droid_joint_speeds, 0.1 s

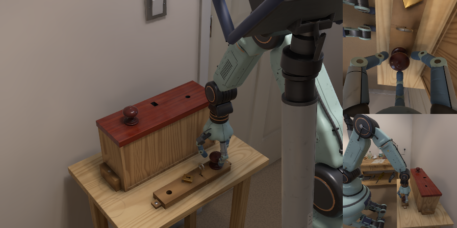R joints 8 24 117 3 29 9, 399 -58 790, 0 0 -100, 94 -34 0, 57, tips 0 -37 146, 32 18 147, -32 18 147. Torso joints 193. Base. Camera -321 671 1673, 65 -49 -58, -61 -79 -1

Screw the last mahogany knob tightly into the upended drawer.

[0.00, 0.01, 0.01, 0.00, -0.02, 0.00, 0.59, 0.000, 0.000, 0.000, 0.000, 0.000, 0.000, 0.000, 0.000, 0.000, 0.000, 0.000, 0.000, 0.00]
